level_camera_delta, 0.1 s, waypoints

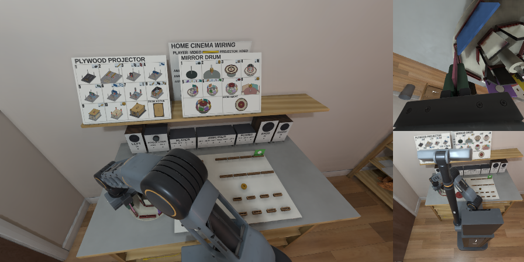R -280 618 287, 5 100 -4, 66 0 75, 2. Base. Head -6 39. Camera 740, 0 63 78, 100 0 0

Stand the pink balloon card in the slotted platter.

R503520498500500500498 B501500500 E497501
